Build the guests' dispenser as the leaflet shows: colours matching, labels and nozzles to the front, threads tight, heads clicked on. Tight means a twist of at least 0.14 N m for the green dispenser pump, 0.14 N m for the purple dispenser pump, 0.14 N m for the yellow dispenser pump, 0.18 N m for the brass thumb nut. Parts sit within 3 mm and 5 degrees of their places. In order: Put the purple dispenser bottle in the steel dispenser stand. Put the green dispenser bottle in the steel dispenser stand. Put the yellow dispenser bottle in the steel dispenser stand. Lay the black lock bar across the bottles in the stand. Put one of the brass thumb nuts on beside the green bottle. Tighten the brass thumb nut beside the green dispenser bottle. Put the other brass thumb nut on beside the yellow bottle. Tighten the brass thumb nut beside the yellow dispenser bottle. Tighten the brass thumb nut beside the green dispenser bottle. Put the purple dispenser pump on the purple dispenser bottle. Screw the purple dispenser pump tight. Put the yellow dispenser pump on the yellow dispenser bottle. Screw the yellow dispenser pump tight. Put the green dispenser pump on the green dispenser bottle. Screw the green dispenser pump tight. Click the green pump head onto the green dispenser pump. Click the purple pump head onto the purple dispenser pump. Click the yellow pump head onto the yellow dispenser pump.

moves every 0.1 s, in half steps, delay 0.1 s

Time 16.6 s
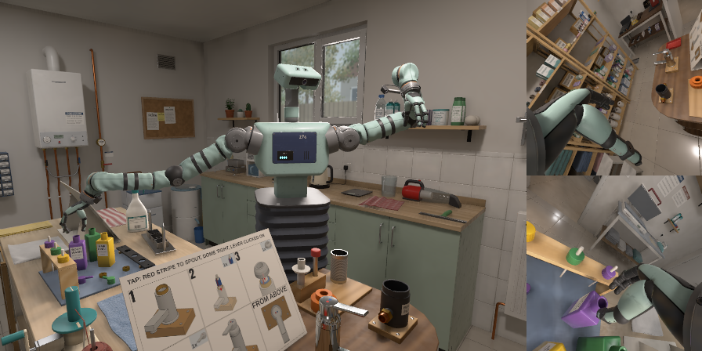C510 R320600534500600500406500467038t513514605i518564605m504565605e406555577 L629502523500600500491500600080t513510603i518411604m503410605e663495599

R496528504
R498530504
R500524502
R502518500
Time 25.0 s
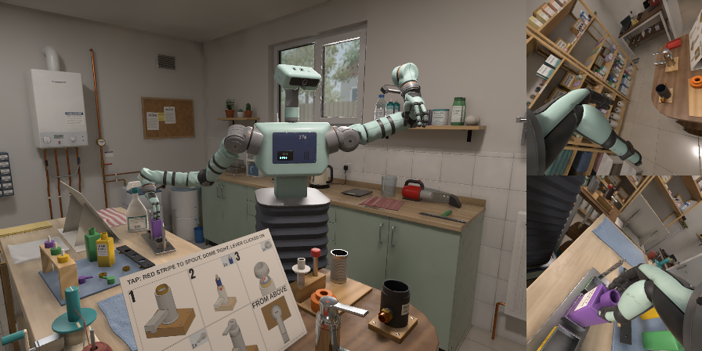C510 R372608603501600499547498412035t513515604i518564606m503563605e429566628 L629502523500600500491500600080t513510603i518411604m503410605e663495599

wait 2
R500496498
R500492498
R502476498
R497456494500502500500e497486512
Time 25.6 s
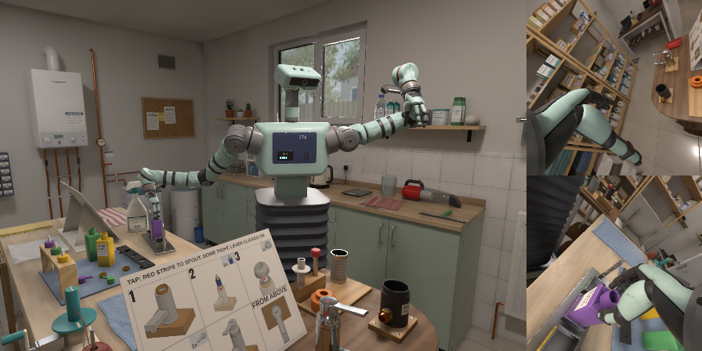C510 R372608603501600499547498412038t513514604i518565606m503564605e429566629 L629502523500600500491500600080t513510603i518411604m503410605e663495599

R480442480500516500500
R460438460500534500500
R442456439500550500500
R427478427500560502500
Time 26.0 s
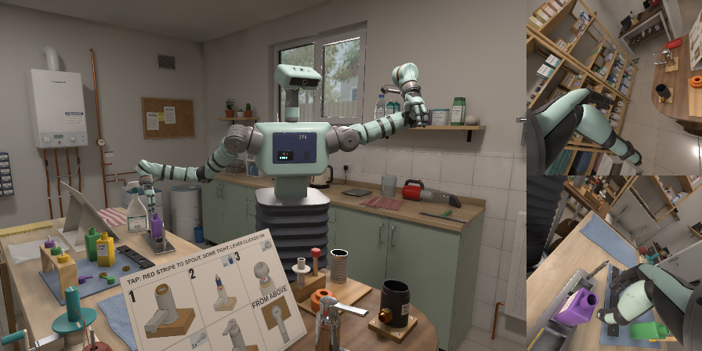C510 R368596599501600499535499406038t513514604i518565606m503564605e426563630 L629502524500600500491500600080t513510603i518411604m503410605e663495599

R420492421500566502500e473522432
R420498421500568502500e475522430
R422500421502566502500e477516432
R422504423502566502500e477510432
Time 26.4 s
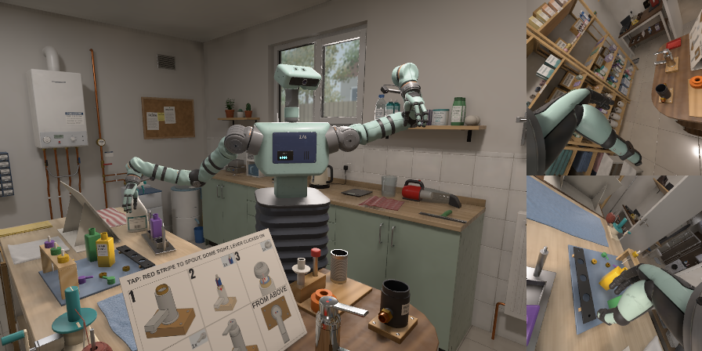C510 R351594582501600499487499401038t513514604i518565606m503564605e420566617 L629502523500600500491500600080t513510603i518411604m503410605e663495599

R422504423500568504500e477504432
R422506423500566504500e477498430
R431510430502560504500
R440512438502552504500
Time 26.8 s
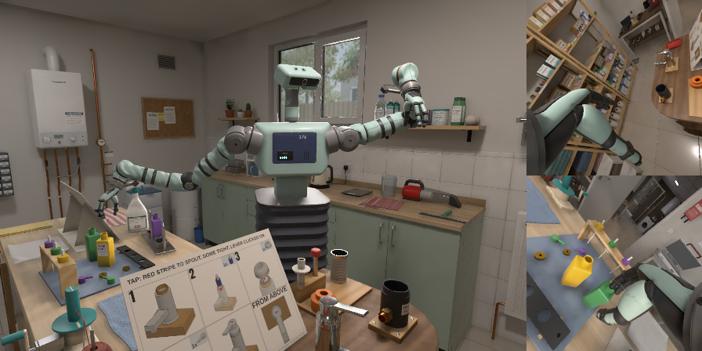C510 R334596566502600499441500419038t513514604i518565606m503564605e414565601 L629502523500600500491500600080t513510603i518411604m503410605e663495599

R458514456500538504500
R473514472500524504500
R489508487
hold
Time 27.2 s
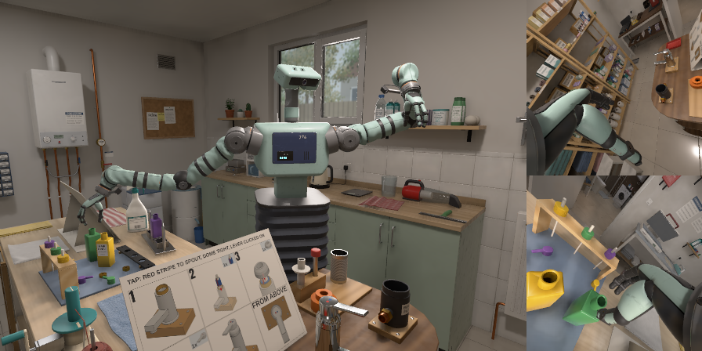C510 R323599556501600500420500440038t513514604i518565606m503564605e410563591 L629502523500600500491500600080t513510603i518411604m503410605e663495599

hold
R502496500500502500500
hold
hold
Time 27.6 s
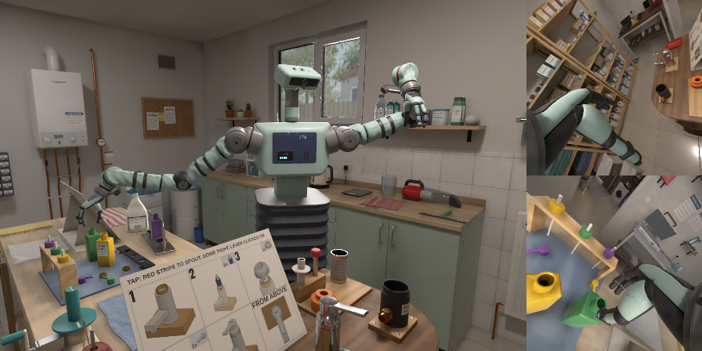C510 R323600555500600500419500442038t513514604i518565606m503564605e410563590 L629502523500600500491500600080t513510603i518411604m503410605e663495599

R500516500
R500532500
R500530500
R500524500
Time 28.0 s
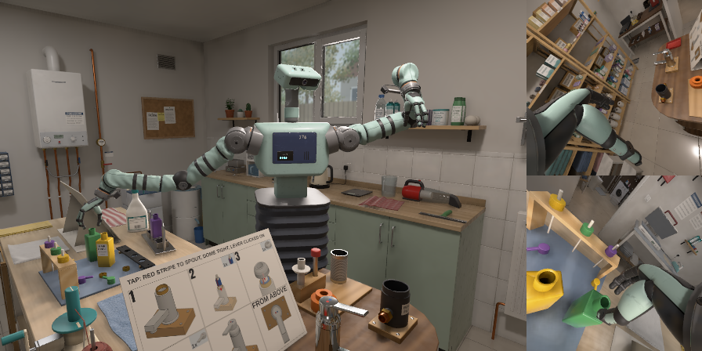C510 R323603555500600500419500442038t513514604i518565606m503564605e410563590 L629502523500600500491500600080t513510603i518411604m503410605e663495599

R502518500
R502512500
R502504500
hold
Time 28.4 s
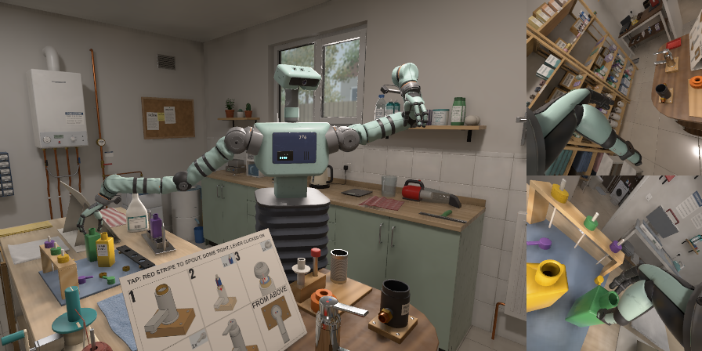C510 R323608555500600500419500442038t513514604i518565606m503564605e411563589 L629502523500600500491500600080t513510603i518411604m503410605e663495599

hold
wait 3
R500496502
hold
hold
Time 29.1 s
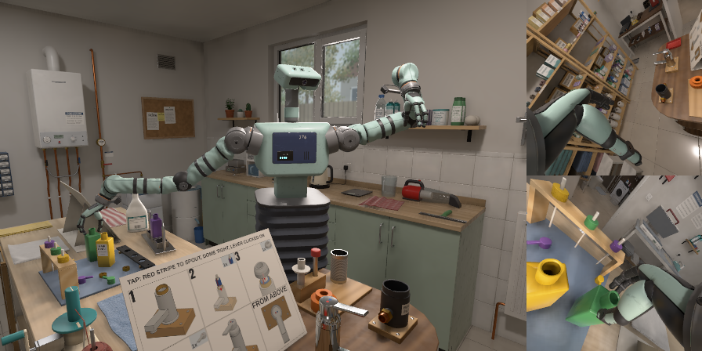C510 R323609555500600500419500442038t513514604i518565606m503564605e411563589 L629502523500600500491500600080t513510603i518411604m503410605e663495599

hold
Rt500506500i500494500m500494500
Rt500511500i500488500m500489500
Rt500512500i500487500m500488500
Rt500511500i500493500m500490500
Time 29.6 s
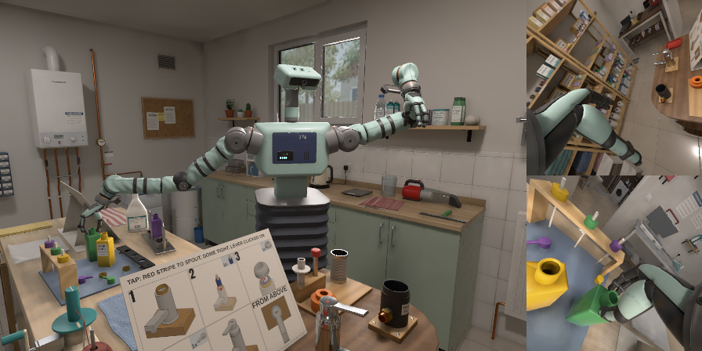C510 R323609556500600500419500442024t513520604i518557606m503557605e411563589 L629502523500600500491500600080t513510603i518411604m503410605e663495599

Rt500503501i500496500
Rt500501499i500496498m500500499
Rt501506498i499493498m501499499
Rt501511496i499492497m501498498
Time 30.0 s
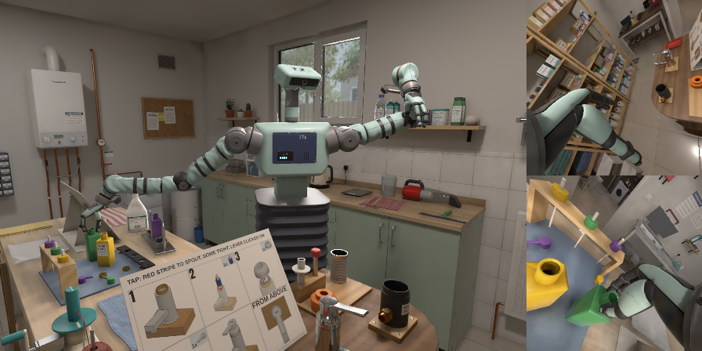C510 R323608556500600500419500442018t512522605i518553606m503553605e411563589 L629502523500600500491500600080t513510603i518411604m503410605e663495599

R502488500
R502472500t501512497i500491498m500496499
R511454505500508500500t501511497
R527438513500522500500
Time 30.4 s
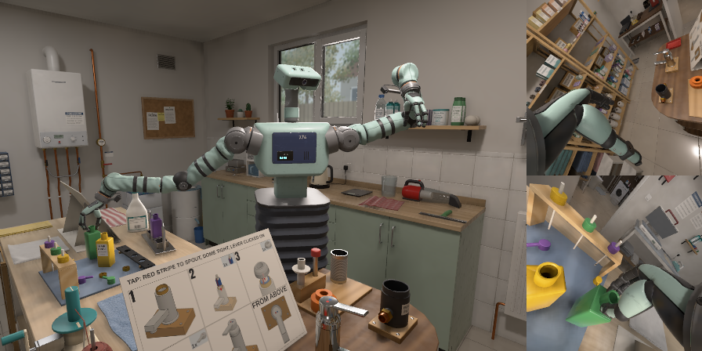C510 R323605556500600500418500442017t513523604i518553606m503553605e411563590 L629502523500600500491500600080t513510603i518411604m503410605e663495599

R547436524500538500500e540544518
R563444532500552500500
R570454537500560498500
R570464537502564498500
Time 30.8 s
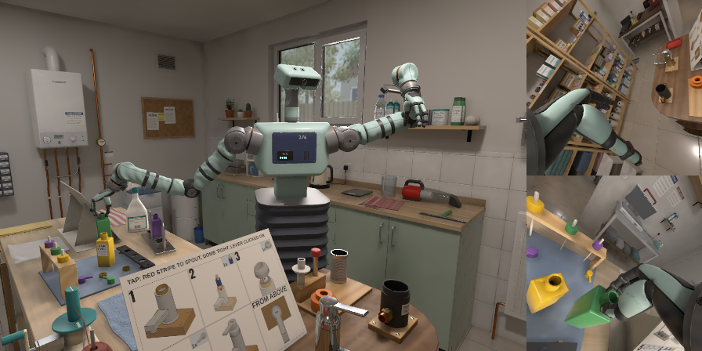C510 R334593562499600499404499471017t513523604i519552606m503552605e419572594 L629502523500600500491500600080t513510603i518411604m503410605e663495599

R570468537502564498500
R570468537502562498500
R568470538502562498500
R568470536502564498500
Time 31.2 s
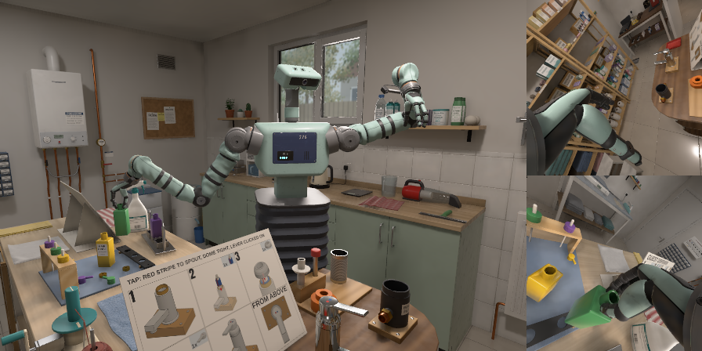C510 R349586570499600499402499518017t513523604i519552606m503552605e430581588 L629502523500600500491500600080t513510603i518411604m503410605e663495599

R570470535502564498500
R572470537502562498500
R570472537502562498500
R570478537502564498500
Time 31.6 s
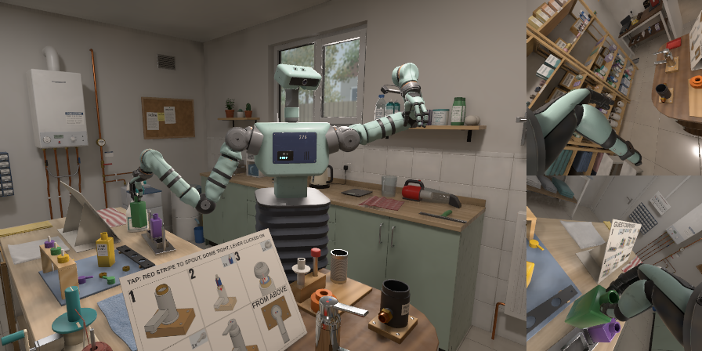C510 R364579579499600499421500561017t513523604i519552606m503552605e438585572 L629502523500600500491500600080t513510603i518411604m503410605e663495599

R568502536504562496500
R564534534504558496500e544510478
R551558529502546498500e552520501
R530572519502528498500e552522513
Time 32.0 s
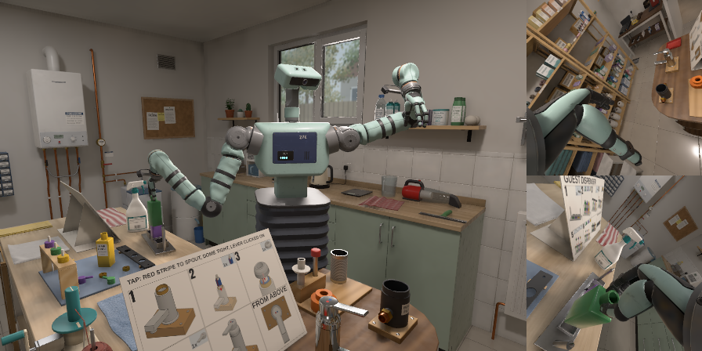C510 R379583586499600500455500589017t513523604i519552606m503552605e445585562 L629502523500600500491500600080t513510603i518411604m503410605e663495599

R515568509502514498500e540518518
R506548503e528512517
R502528502500502500500e515506513
R500510500
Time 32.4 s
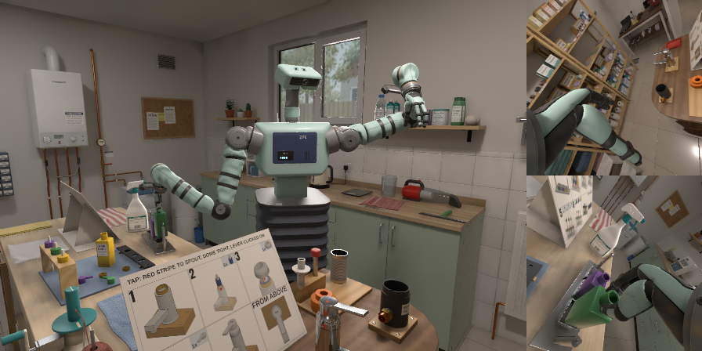C510 R382596589500600500464500593017t513523604i519552606m503552605e454589566 L629502523500600500491500600080t513510603i518411604m503410605e663495599

hold
hold
R500504500502504502500
R500510502505508506500
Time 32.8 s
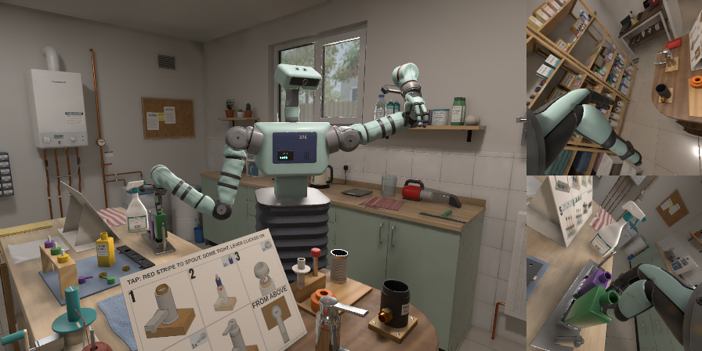C510 R382597588499600500465499594017t513523604i519552606m503552605e455589566 L629502523500600500491500600080t513510603i518411604m503410605e663495599

R500508502
R500504502
R500504500
R500506500t502511497
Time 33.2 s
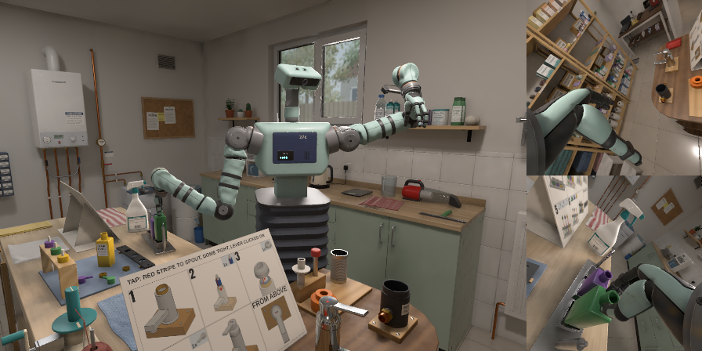C510 R382599589497600502468497595017t513523604i519552606m503552605e457590567 L629502523500600500491500600080t513510603i518411604m503410605e663495599

R500508500
R500510500
R498510500
R498508500
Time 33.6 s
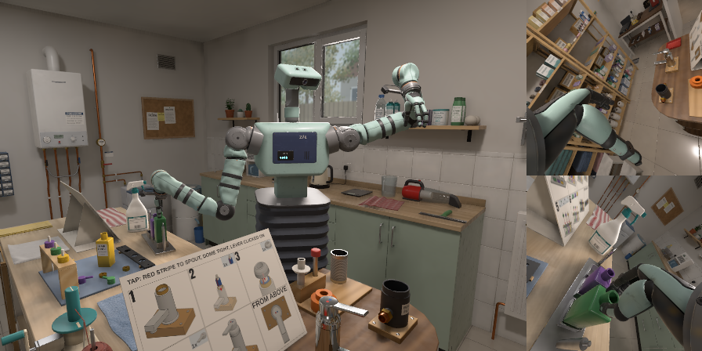C510 R382602589497600502468497595017t513523604i519552606m503552605e458590568 L629502523500600500491500600080t513510603i518411604m503410605e663495599

hold
hold
R500498500
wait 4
R498498500
hold
hold
R500508500
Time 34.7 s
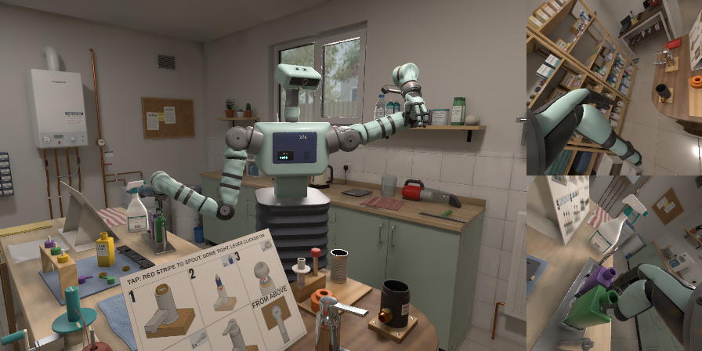C510 R382603589497600502468497595017t513523604i519552606m503552605e458591569 L629502523500600500491500600080t513510603i518411604m503410605e663495599

R500518500
R500522500
R500520502
R500510502
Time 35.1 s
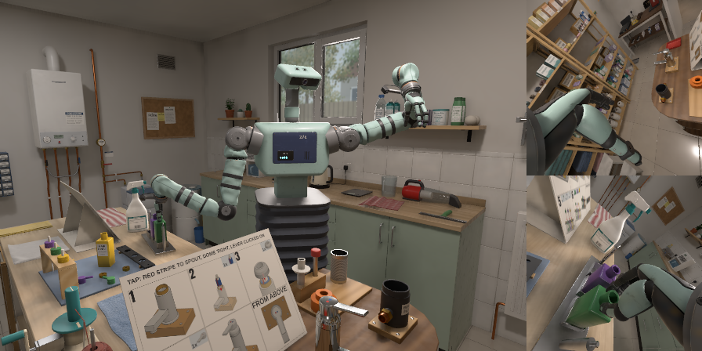C510 R382607589497600502468497595017t513523604i519552606m503552605e460591570 L629502523500600500491500600080t513510603i518411604m503410605e663495599

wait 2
R498500500
Rt501508498i499494498m500497499
Rt500503500i500498500m500499500
Rt500499500i500501500m500501500
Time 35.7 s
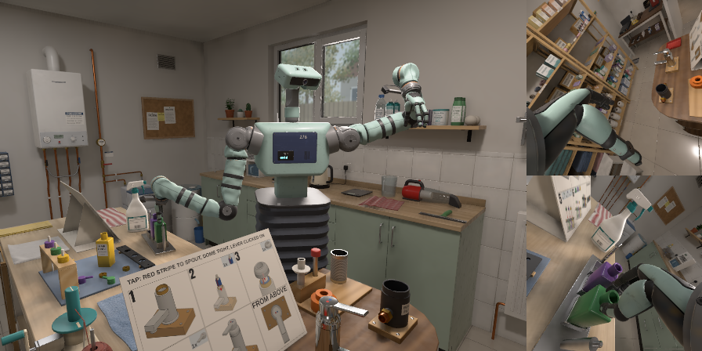C510 R382608589497600502468497595017t513522604i518553606m503552605e460591570 L629502523500600500491500600080t513510603i518411604m503410605e663495599

Rt500499500i500501500m500502500
Rt500498500i500502500m500502500
Rt500498500i500503500m500503500
Rt500495500i500507500m500507500
Rt500491500i500511499m500510500
Rt500493500i499508499
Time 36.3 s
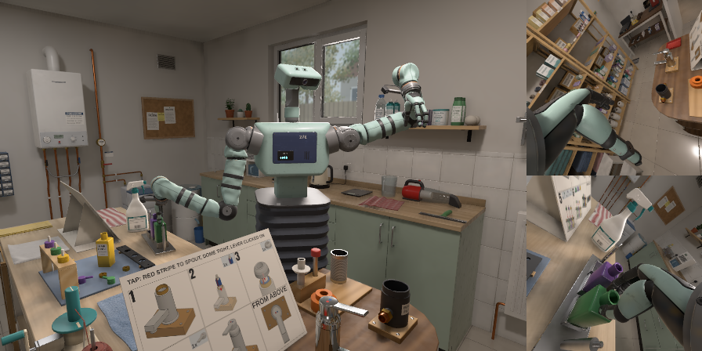C510 R382608589497600502468497595025t513519604i519557606m503556605e460591571 L629502523500600500491500600080t513510603i518411604m503410605e663495599

Rt500497500
hold
Rt500501500
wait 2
R500494500
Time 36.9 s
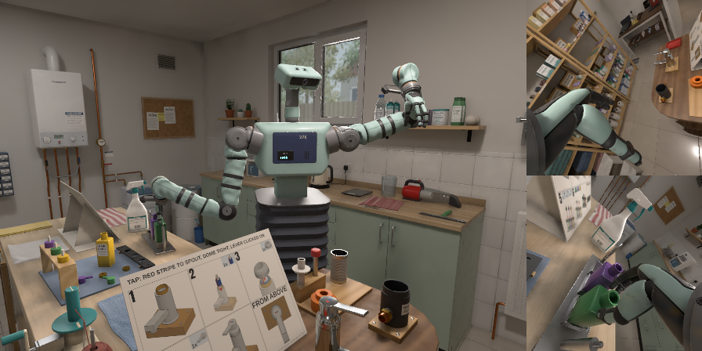C510 R382608589497600502468497595038t513514604i518565605m503564606e460591571 L629502523500600500491500600080t513510603i518411604m503410605e663495599

R500476500
R496456496e481494486
R480442480e459486472
R462438458e443474455
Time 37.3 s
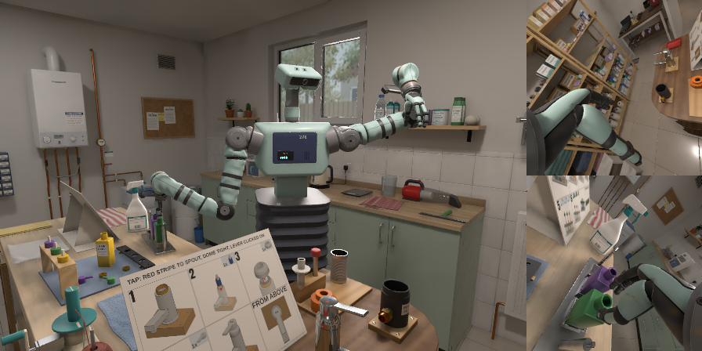C510 R381601588497600502468497595038t513514604i518565605m503564606e458591569 L629502523500600500491500600080t513510603i518411604m503410605e663495599

R441456433500498498500e437466450
R425480415498496498500e435462454
R421496409498494498500e438458460
R421502409e438454466
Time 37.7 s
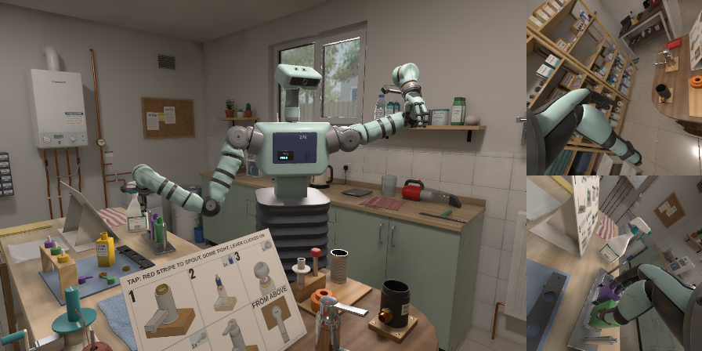C510 R365594569499600502465498594038t513514604i518565605m503564606e441581556 L629502523500600500491500600080t513510603i518411604m503410605e663495599

R421504409498496500500
R421508411498494500500
R430512420496494500500
R439514432
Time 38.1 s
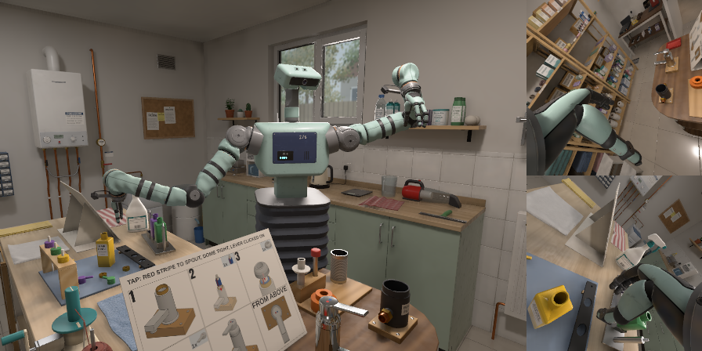C510 R350596552501600502463499593038t513514604i518565605m503564606e430571551 L629502523500600500491500600080t513510603i518411604m503410605e663495599

R457516450
R475516470498498502500
R489510487
hold
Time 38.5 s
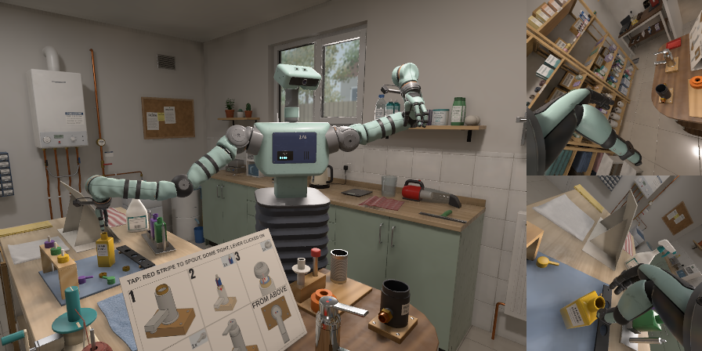C510 R342600542501600501462499592038t513514604i518565605m503564606e420560548 L629502523500600500491500600080t513510603i518411604m503410605e663495599

hold
hold
hold
hold
R500514500
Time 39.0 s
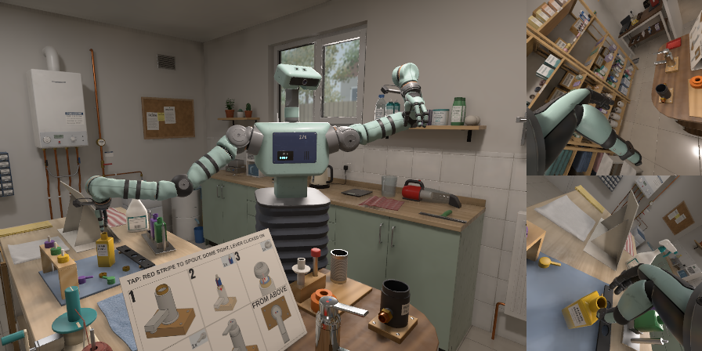C510 R342600542500600500462500592038t513514604i518565605m503564606e420560548 L629502523500600500491500600080t513510603i518411604m503410605e663495599

R500530502
R502532502
R502526502498498500500
R500518502
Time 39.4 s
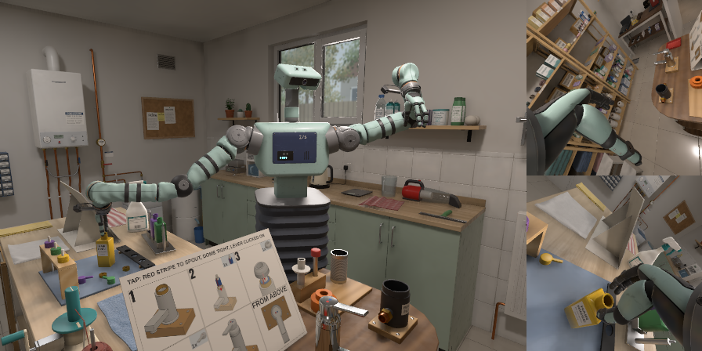C510 R342605542500600501462499592038t513514604i518565605m503564606e420561550 L629502523500600500491500600080t513510603i518411604m503410605e663495599

R500512502500500500500
hold
hold
hold
